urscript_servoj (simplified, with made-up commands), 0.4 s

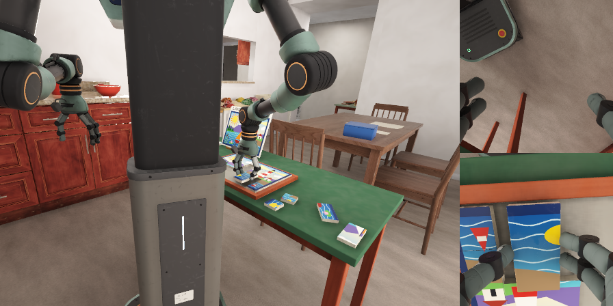R joints -41 16 108 13 -66 -18, 166 -305 43, 1 0 -100, 92 40 1, 44, tips 0 -31 145, 12 30 147, -12 30 146. L joints -23 14 125 13 -102 -110, 290 276 185, 0 0 -100, 47 88 0, 103, tips 0 61 145, 12 -59 147, -12 -59 147. Torso joints 873. Base. Camera -624 73 422, 88 -34 -32, -34 -94 5
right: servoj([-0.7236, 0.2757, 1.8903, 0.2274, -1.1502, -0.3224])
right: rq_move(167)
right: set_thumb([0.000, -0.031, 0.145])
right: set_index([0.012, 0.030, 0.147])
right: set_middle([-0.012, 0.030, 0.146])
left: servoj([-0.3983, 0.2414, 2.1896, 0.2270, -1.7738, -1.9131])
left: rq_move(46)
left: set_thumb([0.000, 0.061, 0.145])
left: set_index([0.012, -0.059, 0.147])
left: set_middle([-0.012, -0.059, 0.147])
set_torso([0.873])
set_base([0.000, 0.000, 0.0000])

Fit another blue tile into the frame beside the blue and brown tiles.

right: servoj([-0.7110, 0.2700, 1.8586, 0.2294, -1.1291, -0.3305])
right: rq_move(197)
right: set_thumb([0.000, -0.022, 0.143])
right: set_index([0.012, 0.023, 0.145])
right: set_middle([-0.012, 0.024, 0.145])
left: rq_move(45)
left: set_index([0.012, -0.060, 0.147])
left: set_middle([-0.012, -0.060, 0.147])
